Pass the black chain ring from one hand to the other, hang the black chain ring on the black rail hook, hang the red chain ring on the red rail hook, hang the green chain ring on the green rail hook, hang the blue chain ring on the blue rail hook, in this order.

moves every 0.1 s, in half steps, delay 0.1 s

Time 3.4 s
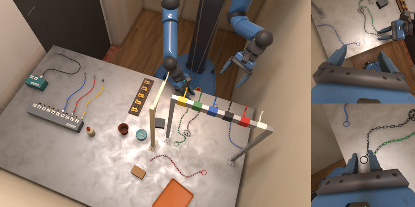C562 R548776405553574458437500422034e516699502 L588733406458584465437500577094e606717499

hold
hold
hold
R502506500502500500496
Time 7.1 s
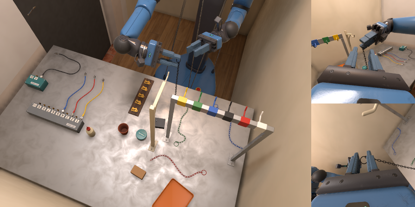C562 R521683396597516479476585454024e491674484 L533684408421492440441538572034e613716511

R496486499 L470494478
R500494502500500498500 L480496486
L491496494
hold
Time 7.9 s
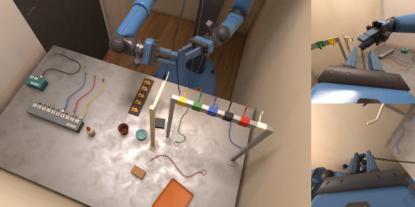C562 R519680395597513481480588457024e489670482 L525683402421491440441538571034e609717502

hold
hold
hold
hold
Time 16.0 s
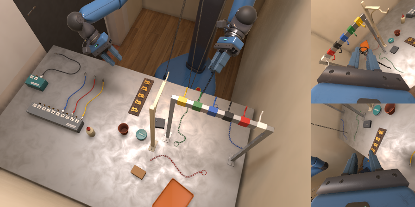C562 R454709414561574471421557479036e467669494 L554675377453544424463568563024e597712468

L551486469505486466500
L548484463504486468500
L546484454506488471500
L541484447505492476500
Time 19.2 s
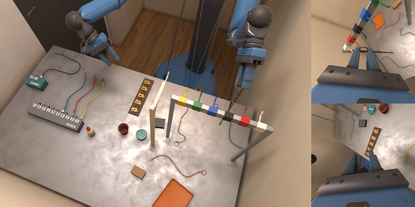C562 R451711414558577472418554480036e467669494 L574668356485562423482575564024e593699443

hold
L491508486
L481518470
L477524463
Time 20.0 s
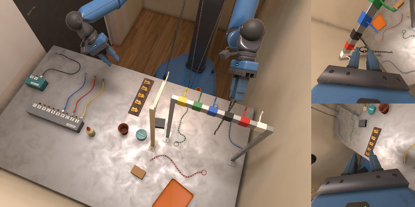C562 R451711414558577472418554480036e467669494 L568675346485562423482575564024e591698443

L495520485
L495514485
L495508485500500500512
L496504491
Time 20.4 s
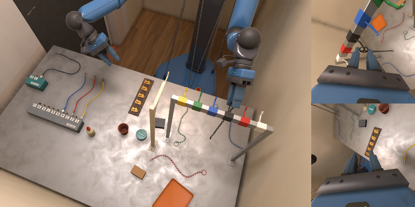C562 R451711414558577472418554480036e467669494 L567679342485562423482575564024e591698443

hold
hold
hold
hold
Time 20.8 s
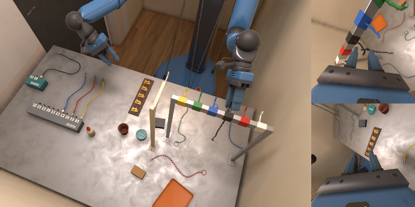C562 R451711414558577472418554480036e467669494 L566680341485562423482575564036e591698443

hold
hold
hold
hold
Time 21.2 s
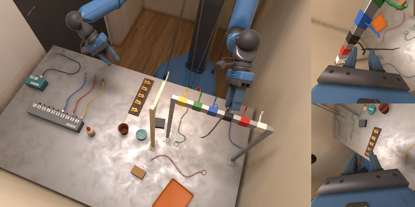C562 R451711414558577472418554480036e467669494 L566680341485562423482575564036e591698443

hold
hold
hold
hold
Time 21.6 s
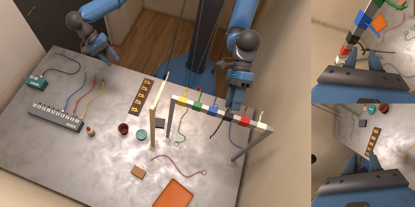C562 R451711414558577472418554480036e467669494 L566680341485562423482575564036e591698443

hold
hold
hold
hold
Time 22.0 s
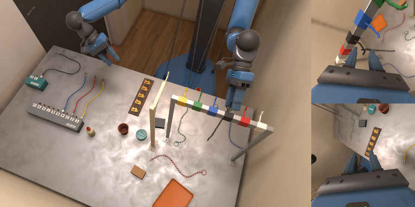C562 R451711414558577472418554480036e467669494 L566680341485562423482575564036e591698443

hold
hold
hold
hold
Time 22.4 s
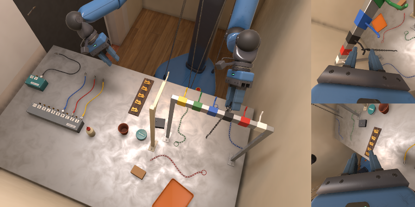C562 R451711414558577472418554480036e467669494 L566680341485562423482575564036e591698443

hold
hold
hold
hold
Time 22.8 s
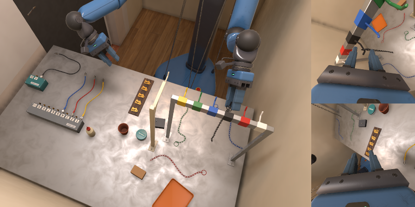C562 R451711414558577472418554480036e467669494 L566680341485562423482575564036e591698443

hold
hold
hold
hold
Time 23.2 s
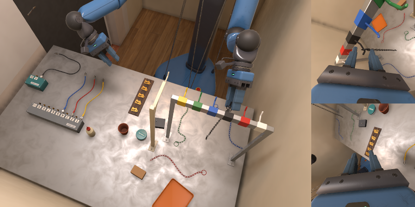C562 R451711414558577472418554480036e467669494 L566680341485562423482575564036e591698443

hold
hold
hold
hold
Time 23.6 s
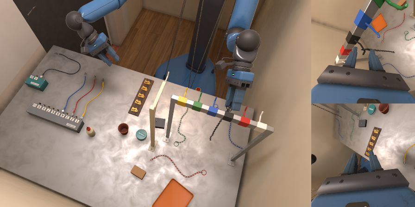C562 R451711414558577472418554480036e467669494 L566680341485562423482575564036e591698443

hold
hold
hold
hold
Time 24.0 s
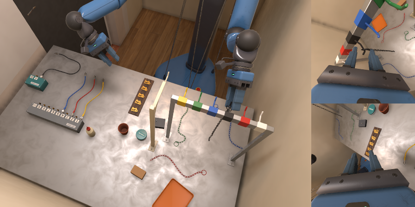C562 R451711414558577472418554480036e467669494 L566680341485562423482575564036e591698443

hold
hold
hold
hold
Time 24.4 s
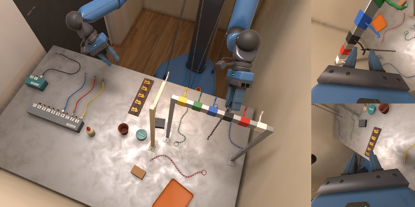C562 R451711414558577472418554480036e467669494 L566680341485562423482575564036e591698443

L503486517
L507472536498500498497
L513460558498506487500
L518456573499514475500
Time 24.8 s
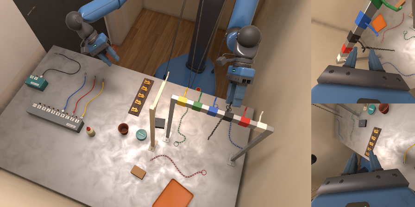C562 R451711414558577472418554480036e467669494 L567677345485562423482575563036e591699444

L524470576497522461500
L527490572498528449500
L527508560501530443500
L525522550501532441500
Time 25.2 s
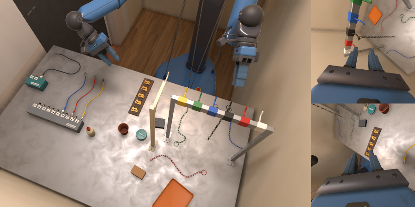C562 R451711415558576472418554480036e467669494 L572671361491563423514578562033e590701447

L524530543503532442500
L522534543505532444500
L520538543506534446500
L521542541508534447500
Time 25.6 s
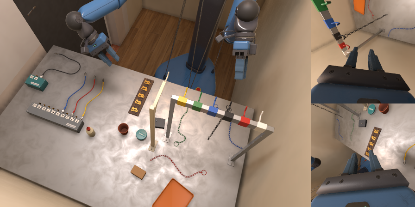C562 R451711414558577472418554480036e467669494 L577677371500566425559560553033e591706455

L521544539508534447500
L521546537510536447500
L521552537514538448500
L523554537516538448500
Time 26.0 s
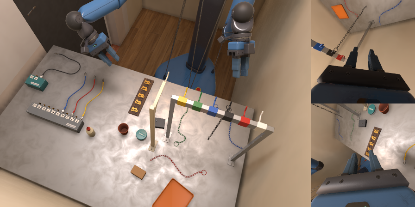C562 R451711414558576472418554480036e467669494 L582687380508569428590526535033e594711466

L528556536518538450500
L530558536519538453500
L529562538519540455500
L531566541521542455500
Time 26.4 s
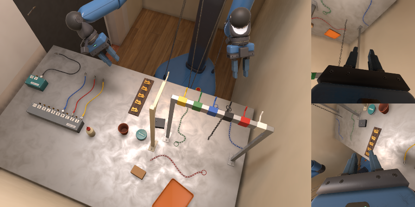C562 R451711414558576472418554480036e467669494 L588699388515573434599486507033e598715477

L532572545523542456500
L532576547523542458500
L531578549523542458500
L530580553523542458500
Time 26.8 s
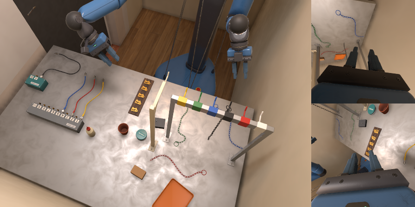C562 R451711414558576472418554480036e467669494 L595715397520578440585456471033e604717493

L530582557523542458500
L529582559522544459500
L527574558522542461500
L526562554521538465500
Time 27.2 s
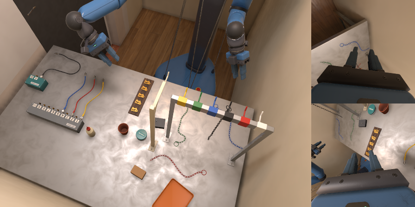C562 R451711414558576472418554480036e467669494 L601734409527580446552441439033e611716511

L519544540517530475500
L511528525513520484500
L504512511508510491500
hold
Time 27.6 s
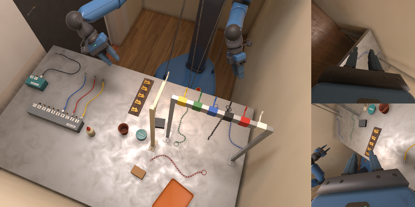C562 R451711415558576472418554480036e467669494 L606744419531581450524442422033e615713521

L500500500
hold
hold
B502499499
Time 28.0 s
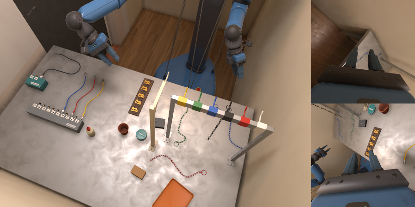C562 R451711414558577472418554480036e467669494 L606744419532581450522443421033e615713521

B507498498
B512497497
B516496495
B520494494
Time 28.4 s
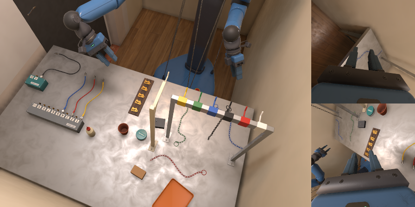C562 R448710413557577471418554481036e464670493 L602744417531581450522442421033e613713519

B524493493
B527492492
B530491491
B532490490
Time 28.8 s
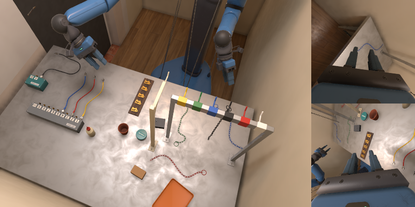C562 R435711409557577470418554483036e455670488 L590744408530581449520443421033e604713511

B533490490
B535490490
B535490490
B534490490
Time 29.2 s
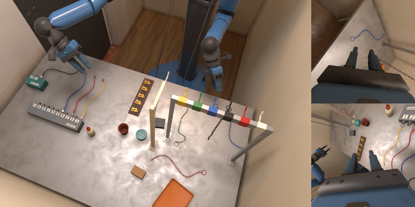C562 R419711403556577468417554485036e441669482 L574744398528581448517443420033e591713501

B533491490
B532491490
B530491491
B527492492
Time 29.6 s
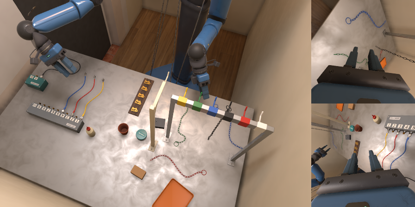C562 R403711398555577466417554488036e427669476 L557744388527581447515443419033e578713490

B523494493
B519495494
B515495495
B511496497
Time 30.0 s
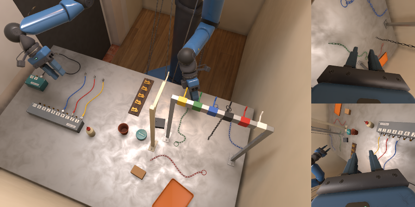C562 R392711395554576465417555490036e418669472 L546745381526581447513443419033e568713483

B506498499
hold
hold
hold
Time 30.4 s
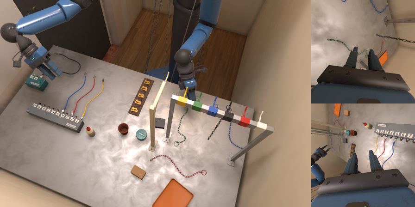C562 R389711394554576465417554490036e414669471 L544744380526581447513443419033e565713481

hold
hold
hold
L500506482505508495500
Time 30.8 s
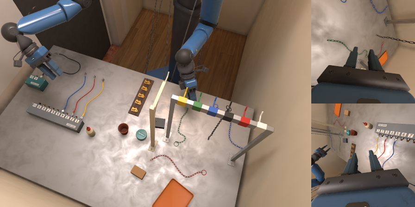C562 R390711394554577465417554490036e415669471 L544744381525581447513443419033e565713481

L503510464508516491500
L504510458512522490500
L502510460516528489500
L499506463513532486500
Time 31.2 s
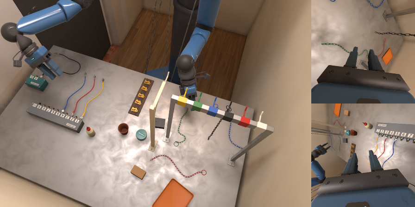C562 R390711394554577465417554490036e415669471 L544747373524583450498449414033e561715476

L498502467507532485500
L500498469504532480500
L502496470502530478500
L504496468503528476500
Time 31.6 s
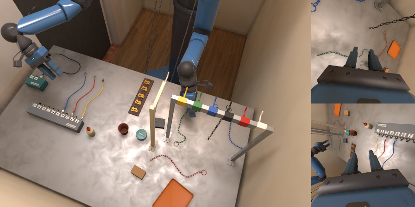C562 R390711394554577465417554490036e415670471 L544747366523583449470456415033e557717469

L505496466505526474500
L504498468505526474500
L502496470503528476500
L503494472502530478500
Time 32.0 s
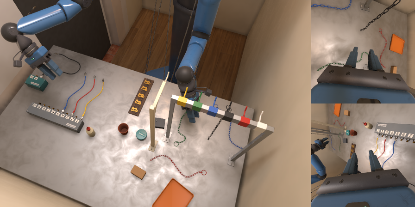C562 R390711394554577465417554490036e415669471 L545747358527580446445467423033e555717464

L503494476502530478500
L503496476502530480500
L503496476502532480500
L501496474504532480500
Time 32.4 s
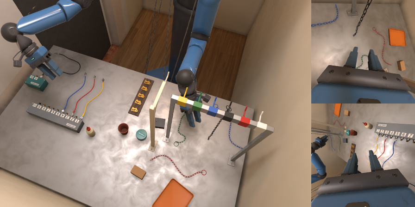C562 R390711394554576465417554490036e415669471 L545746352527576441424479438033e554717461

L499496471505530483500
L501496465511530484500
L500500457515528485500
L502508439518522491500
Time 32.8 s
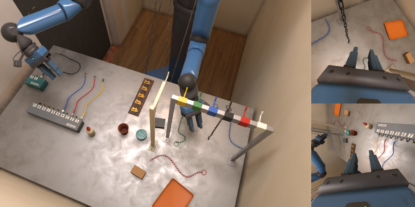C562 R390711394554576465417554490036e415669471 L545745345523577440410494457033e553717457

L503518421522512500500
L507524410523500507500
L508528406520488510500
L508524418513478509500
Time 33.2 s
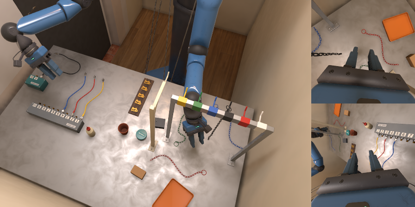C562 R390711394554577465417554490036e415670471 L546750327519586452407500462033e549715436

L508520436503472505500
L508518461494468499500
L508518481489468494500
L508534489488474489500
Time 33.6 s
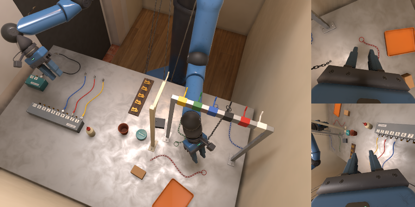C562 R390711394554577465417554490036e415670471 L548755314527587459418499443033e546708418

L508550489488482489500
L508550489493492493500
L506538491499498496500
L503518494
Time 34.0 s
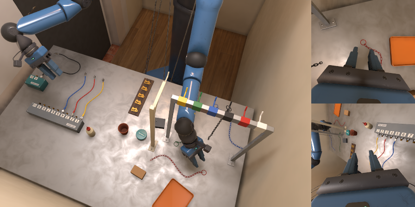C562 R390711394554577465417554490036e415670471 L550765312537582457425500434033e544706415

hold
hold
hold
hold
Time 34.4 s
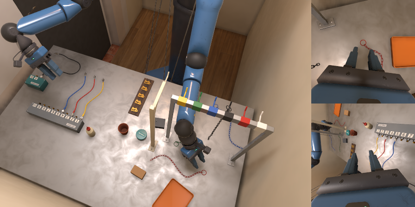C562 R390711394554577465417554490036e415669471 L550766312538582457425500434033e544706414

hold
hold
L510506490
L520514480
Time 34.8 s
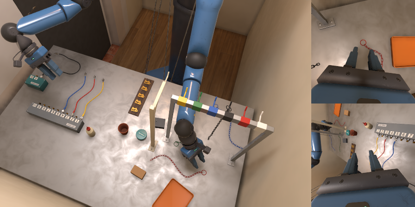C562 R390711394554577465417554490036e415669471 L550766311538582457425500434033e544706414

L528518469498500500500
L534522464
L528522469
L521520478
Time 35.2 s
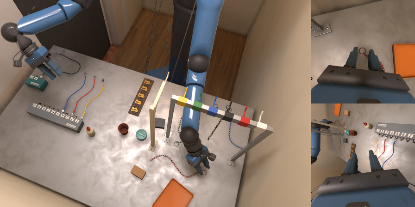C562 R390711394554577465417554490036e415669471 L557771304538582457425500434033e545701407

L512518488
L505516497
L502514498
L502514500
